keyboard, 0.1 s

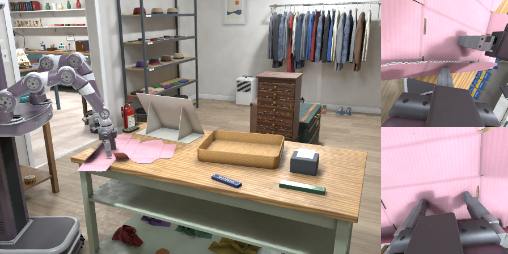R -463 717 1903, 10 99 0, -4 0 -100, 94. L -544 682 2031, 16 86 -49, -12 -48 -87, 0. Base. Camera 1514, -1 30 96, 100 2 0

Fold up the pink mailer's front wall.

L> a14 r10 w4 i1
